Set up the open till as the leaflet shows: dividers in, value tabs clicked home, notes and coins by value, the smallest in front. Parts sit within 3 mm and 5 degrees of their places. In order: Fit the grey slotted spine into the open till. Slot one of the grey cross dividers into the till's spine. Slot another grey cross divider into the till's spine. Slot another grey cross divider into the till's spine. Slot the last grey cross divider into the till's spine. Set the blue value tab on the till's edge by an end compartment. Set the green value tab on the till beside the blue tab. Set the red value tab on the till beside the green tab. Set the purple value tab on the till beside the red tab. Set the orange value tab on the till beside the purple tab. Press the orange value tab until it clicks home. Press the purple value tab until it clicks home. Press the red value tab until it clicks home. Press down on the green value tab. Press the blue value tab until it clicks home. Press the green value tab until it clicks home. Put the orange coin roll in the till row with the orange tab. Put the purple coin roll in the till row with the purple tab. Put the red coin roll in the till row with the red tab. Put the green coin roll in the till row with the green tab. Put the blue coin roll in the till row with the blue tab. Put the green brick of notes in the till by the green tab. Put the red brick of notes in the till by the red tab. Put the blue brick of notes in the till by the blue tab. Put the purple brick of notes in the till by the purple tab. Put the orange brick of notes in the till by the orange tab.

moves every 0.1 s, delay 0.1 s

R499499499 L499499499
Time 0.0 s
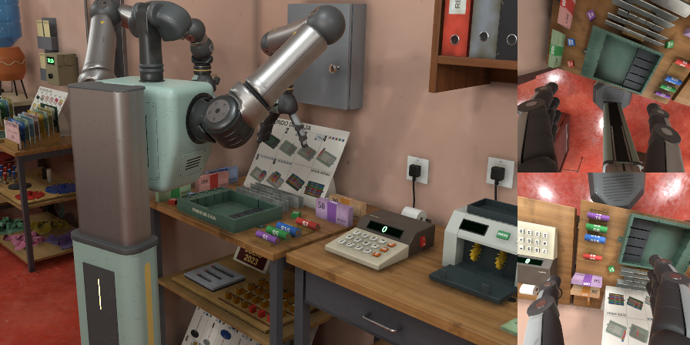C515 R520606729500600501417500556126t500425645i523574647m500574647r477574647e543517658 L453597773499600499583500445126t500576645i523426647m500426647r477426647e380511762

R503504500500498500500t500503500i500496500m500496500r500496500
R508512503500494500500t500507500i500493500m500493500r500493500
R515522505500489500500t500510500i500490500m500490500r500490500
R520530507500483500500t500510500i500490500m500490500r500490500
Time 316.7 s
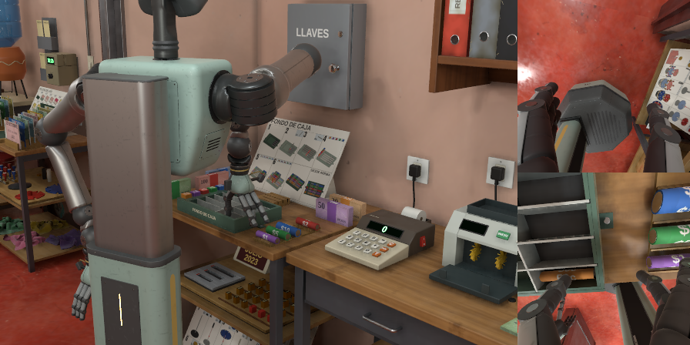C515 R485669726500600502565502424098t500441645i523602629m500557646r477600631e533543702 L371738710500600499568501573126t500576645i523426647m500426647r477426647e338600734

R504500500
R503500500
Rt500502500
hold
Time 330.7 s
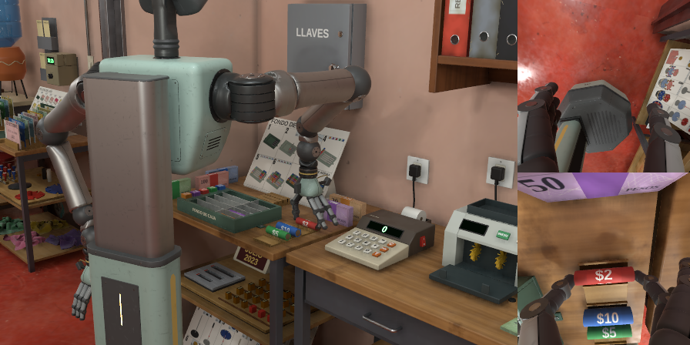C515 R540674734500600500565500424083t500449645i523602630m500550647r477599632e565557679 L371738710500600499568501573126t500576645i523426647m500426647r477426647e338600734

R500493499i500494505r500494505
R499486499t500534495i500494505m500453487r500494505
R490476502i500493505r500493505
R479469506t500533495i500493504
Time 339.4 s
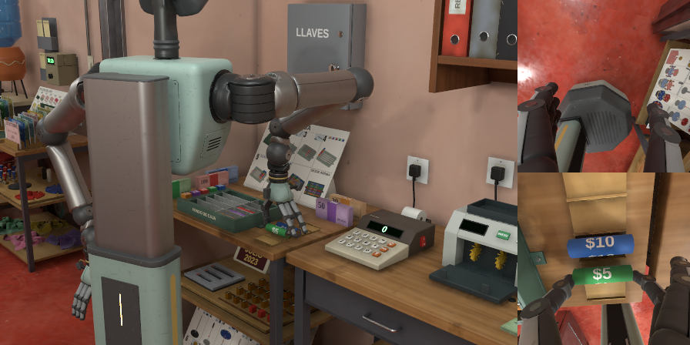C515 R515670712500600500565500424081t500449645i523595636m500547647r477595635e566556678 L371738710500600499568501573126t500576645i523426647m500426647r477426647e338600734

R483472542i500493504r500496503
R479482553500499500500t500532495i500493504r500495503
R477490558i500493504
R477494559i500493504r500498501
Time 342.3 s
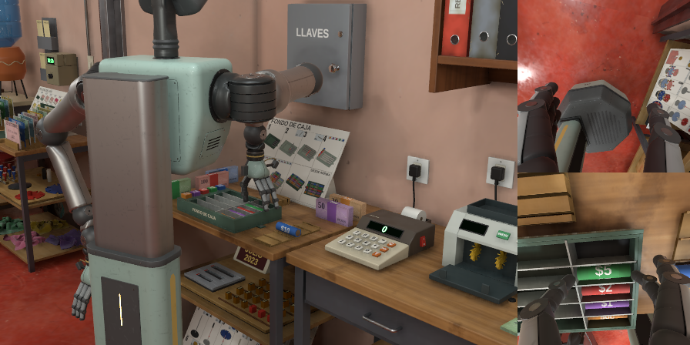C515 R498665757500600500566500425084t500447645i523578645m500549647r477578645e535557703 L371738710500600499568501573126t500576645i523426647m500426647r477426647e338600734

R501496498i500514492r500514492
R500493499i500513491r500515490
R500492499t500499500i500511491r500511492
R500494498i500509493r500509494
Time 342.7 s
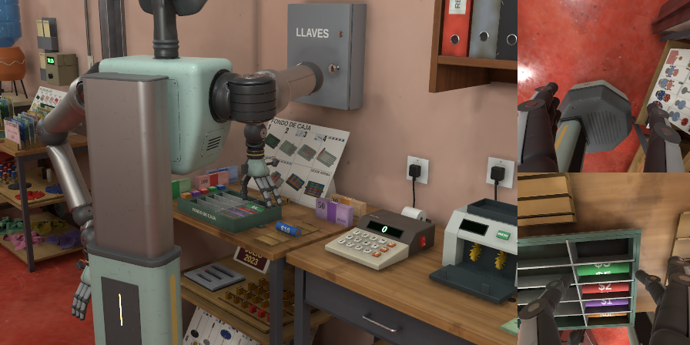C515 R498664757500600500566500425095t500442645i523593637m500556647r477593636e535556703 L371738710500600499568501573126t500576645i523426647m500426647r477426647e338600734

hold
hold
R501499499r500501499
hold
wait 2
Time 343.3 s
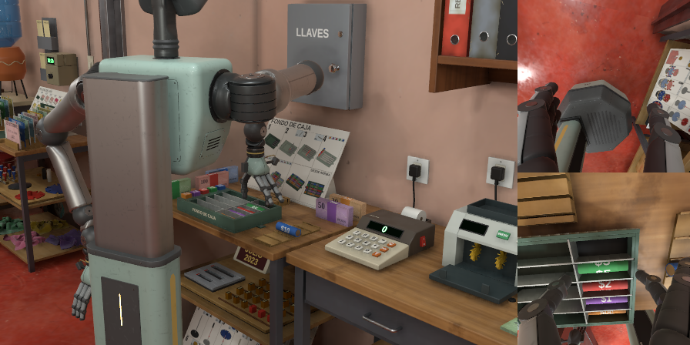C515 R498663757500600500566500425096t500442645i523602630m500556647r477603629e535555703 L371738710500600499568501573126t500576645i523426647m500426647r477426647e338600734

hold
R502490497
R505482495
R513482487
R520488480
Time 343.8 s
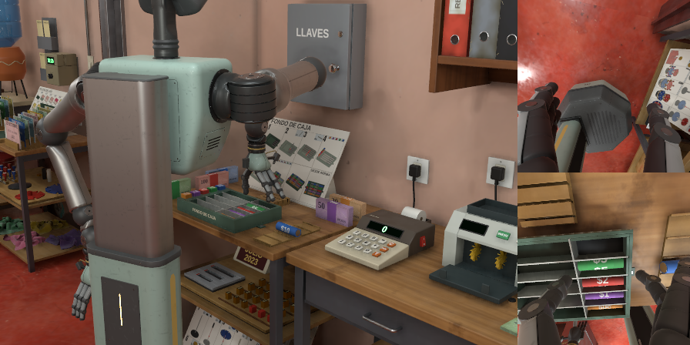C515 R499658756500600500566500425096t500442645i523602630m500556647r477603629e537553702 L371738710500600499568501573126t500576645i523426647m500426647r477426647e338600734

R522501479500501501500e522495486
R519514481e517503489
R512518488e509510495
R504517494
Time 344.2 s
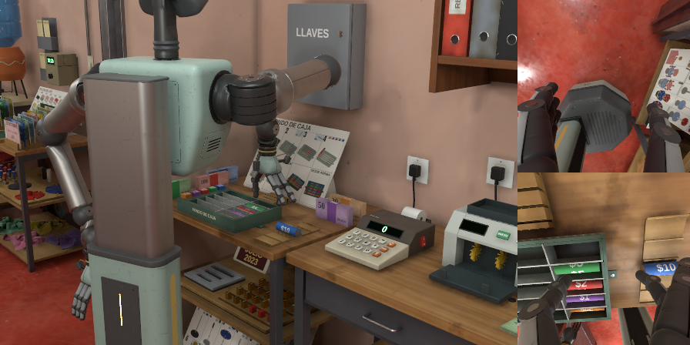C515 R508659748500600500565500424096t500442645i523602630m500556647r477603629e546551696 L371738710500600499568501573126t500576645i523426647m500426647r477426647e338600734

R501513497
R501509498
R501505499
R500503499
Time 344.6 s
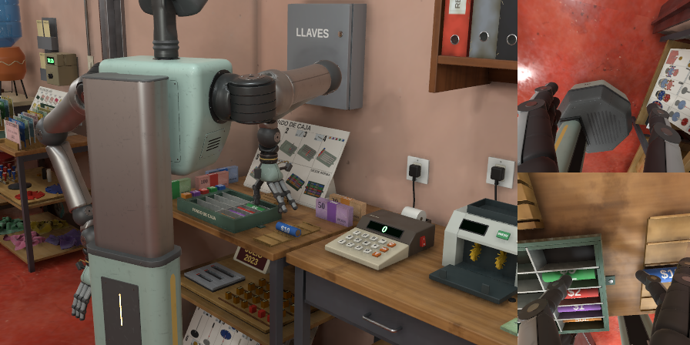C515 R509666747500600500565500424096t500442645i523602630m500556647r477603629e547555696 L371738710500600499568501573126t500576645i523426647m500426647r477426647e338600734

R500502499
R500501499
R499501498
R499501497t500499500
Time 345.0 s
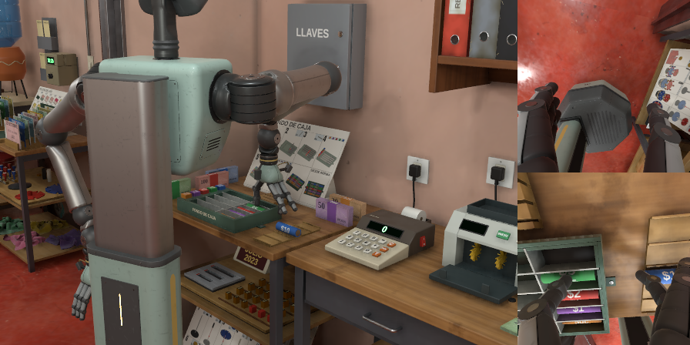C515 R509666747500600500565501424096t500443645i523602630m500556647r477603629e547555696 L371738710500600499568501573126t500576645i523426647m500426647r477426647e338600734

R498501496
R498501495
R498501495
R498501495
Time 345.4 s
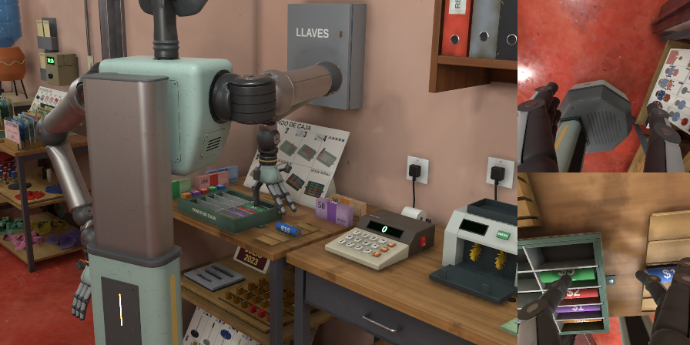C515 R508666746499600501565501424096t500442645i523602630m500556647r477603629e548555696 L371738710500600499568501573126t500576645i523426647m500426647r477426647e338600734

R498501496
R499500496
hold
hold
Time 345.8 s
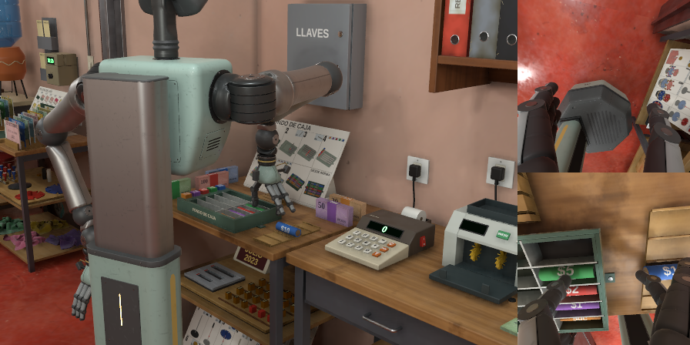C515 R507666745499600501565501424097t500441645i523602630m500556647r477603629e548556695 L371738710500600499568501573126t500576645i523426647m500426647r477426647e338600734

hold
R500498498t500501500
R500496498
R500495499
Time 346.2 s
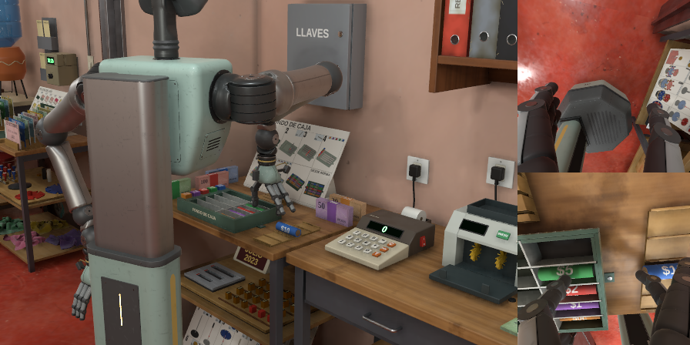C515 R507666745500600500565500424097t500441645i523602630m500556647r477603629e548555696 L371738710500600499568501573126t500576645i523426647m500426647r477426647e338600734

R500492499
R501491499
R501494498
hold
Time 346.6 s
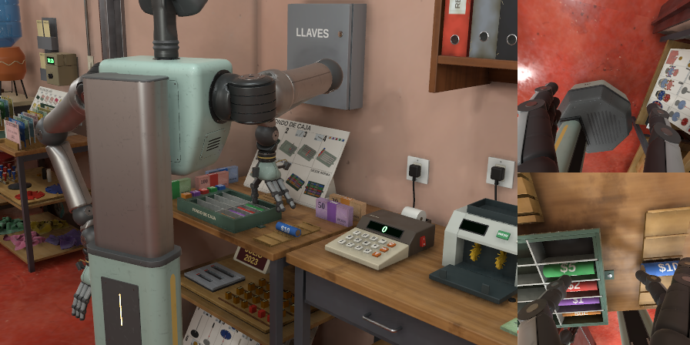C515 R507663745500600500565500424096t500442645i523602630m500556647r477603629e548554695 L371738710500600499568501573126t500576645i523426647m500426647r477426647e338600734

hold
R500499499
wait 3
R504492494m500501499
R508485488
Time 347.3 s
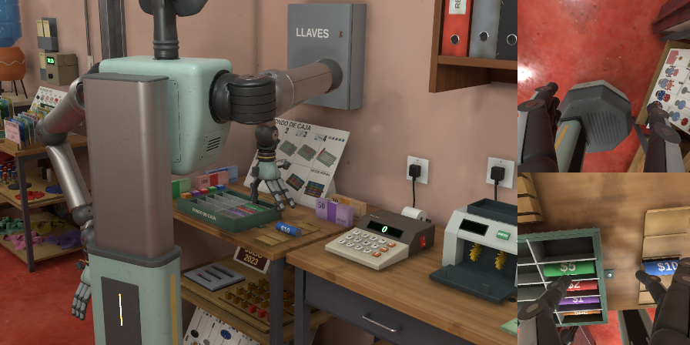C515 R507663745500600500565500424096t500442645i523602630m500556647r477603629e548553695 L371738710500600499568501573126t500576645i523426647m500426647r477426647e338600734

R516485476
R524490463500499500500m500501500
R529496456i500500499
R528503456
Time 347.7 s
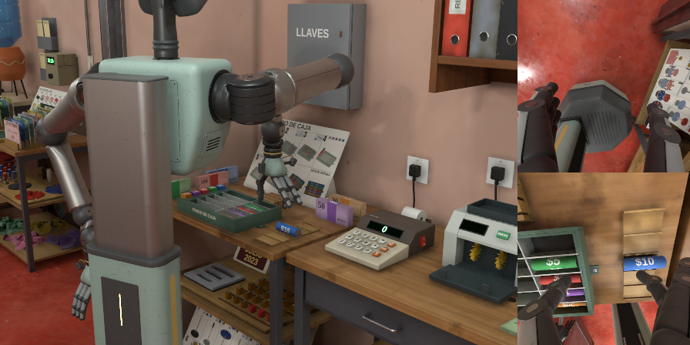C515 R514658735500600500566500424097t500442645i523602630m500557646r477603629e557549687 L371738710500600499568501573126t500576645i523426647m500426647r477426647e338600734

R523512464i500501499
R516519476e514508484
R508518487i500503498e506508494
R502512495500499500500i500503497e501507500
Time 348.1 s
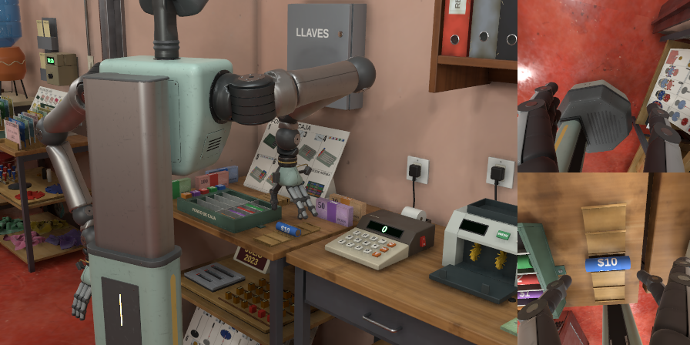C515 R523661721500600501566501425098t500442645i523600632m500557646r477603629e567551675 L371738710500600499568501573126t500576645i523426647m500426647r477426647e338600734

R500506498i500502498e499503502
Re498502502
hold
hold
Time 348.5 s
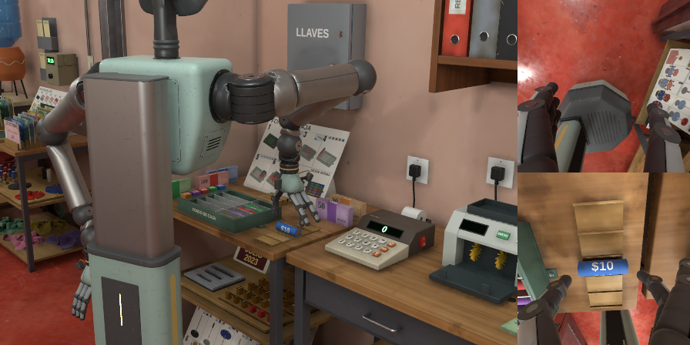C515 R524666719500600500566500425098t500442645i523602629m500557646r477603629e568552675 L371738710500600499568501573126t500576645i523426647m500426647r477426647e338600734

hold
hold
hold
R500493499
R500487499500501500500
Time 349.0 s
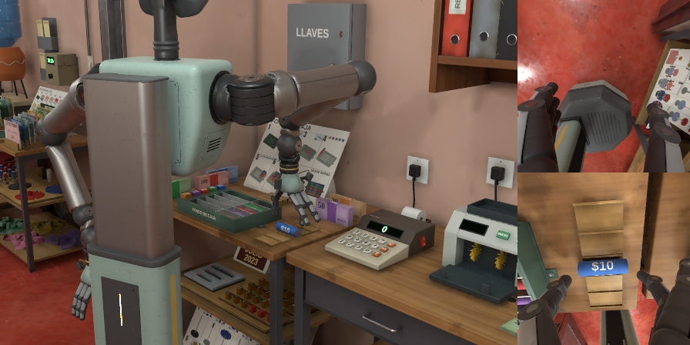C515 R524666719500600500566500425098t500442645i523603629m500557646r477603629e568552675 L371738710500600499568501573126t500576645i523426647m500426647r477426647e338600734

R500492500
R500502500500501500500
R500507499
R501508499
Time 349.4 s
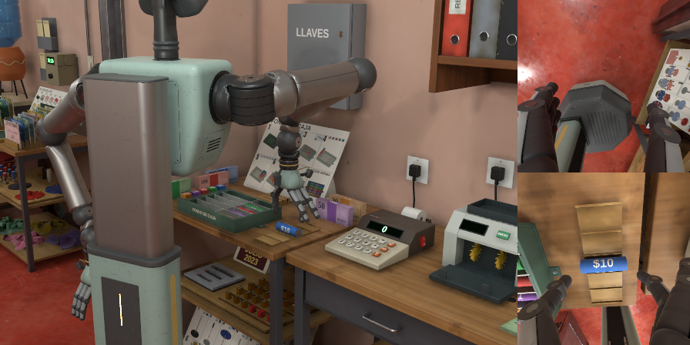C515 R524663719500600500565500424098t500442645i523603629m500557646r477603629e568551675 L371738710500600499568501573126t500576645i523426647m500426647r477426647e338600734

R501506499
hold
hold
hold
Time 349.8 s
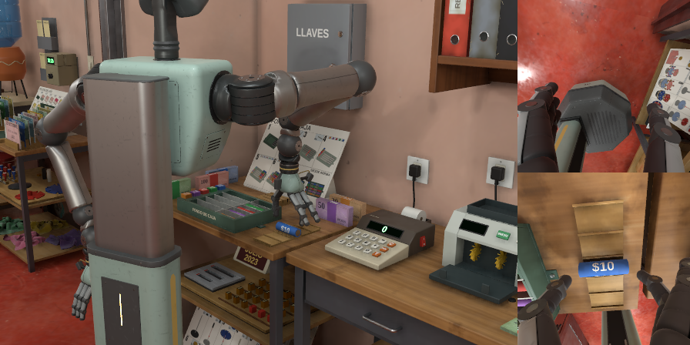C515 R524666719500600500565500424098t500442645i523603629m500557646r477603629e567553675 L371738710500600499568501573126t500576645i523426647m500426647r477426647e338600734

R500499499
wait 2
R500506498
R500513498
R500515498
R500513499
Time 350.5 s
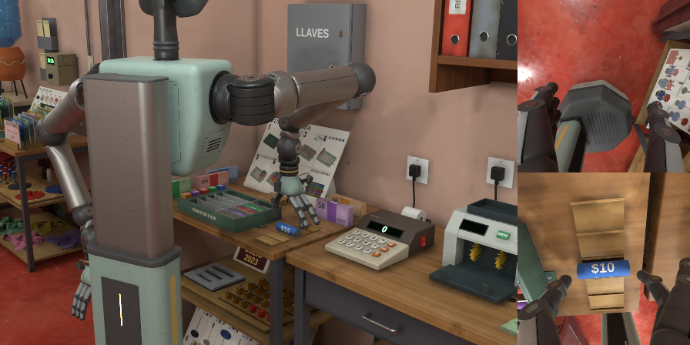C515 R524668719500600500565500424098t500442645i523603629m500557646r477603629e567555676 L371738710500600499568501573126t500576645i523426647m500426647r477426647e338600734

R500507499
R500502498
hold
hold
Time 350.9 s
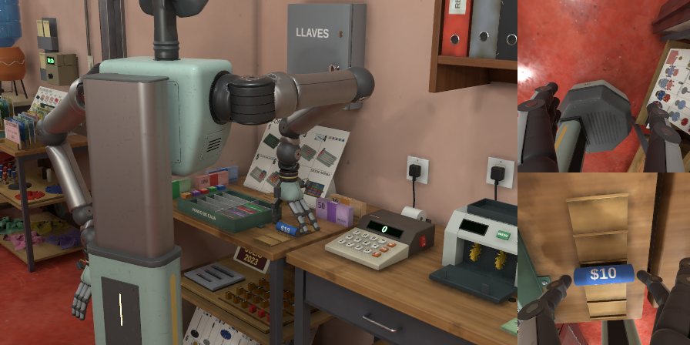C515 R524673719500600500565500424098t500442645i523603629m500557646r477603629e567557677 L371738710500600499568501573126t500576645i523426647m500426647r477426647e338600734

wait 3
Rt500503500m500496500
Rt500507500m500493500
Rt500510500m500490500
Rt500510500m500489500
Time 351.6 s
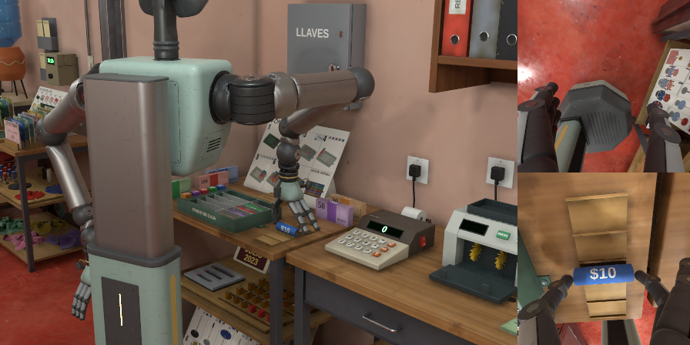C515 R524673719500600500565500424089t500445645i523603629m500553646r477603629e567557677 L371738710500600499568501573126t500576645i523426647m500426647r477426647e338600734

Rt500505500m500499500
Rt500506501i500498502m500483500r500497502
Rt500518500i500494505m500465496r500494505
Rt500528498m500452489r500494505
Rt500529497i500494505r500494505
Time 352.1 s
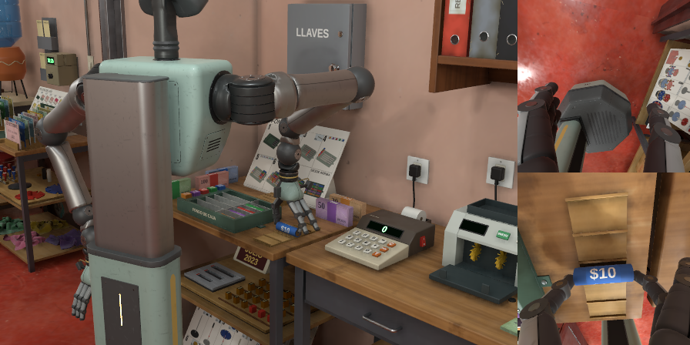C515 R524672719500600500565500424082t500448645i523601631m500548647r477600631e567557677 L371738710500600499568501573126t500576645i523426647m500426647r477426647e338600734

Rt500533495i500494505m500452487r500494505
Ri500494505r500493505
Ri500493505r500493504
Rr500493504
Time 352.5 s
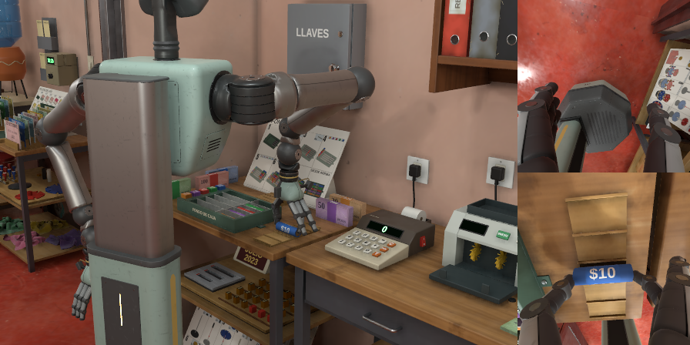C515 R524672719500600500565500424081t500449645i523595636m500547647r477594636e567557676 L371738710500600499568501573126t500576645i523426647m500426647r477426647e338600734

Rr500493504
R500496499t500531496i500498501r500493504
R500489500i500497501r500493504
R497478507i500497502r500494503
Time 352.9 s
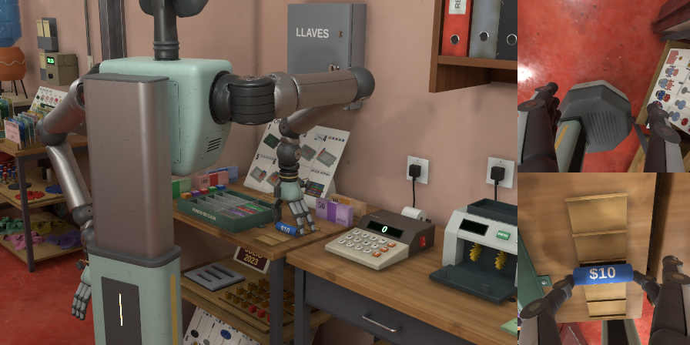C515 R524672719500600500565500424081t500449645i523588640m500548647r477584642e567557677 L371738710500600499568501573126t500576645i523426647m500426647r477426647e338600734

R491468519i500496502
R485467535i500495502r500497501e480481522
R479477547500499500500i500498501e470488532
R476487555i500497501e461497538
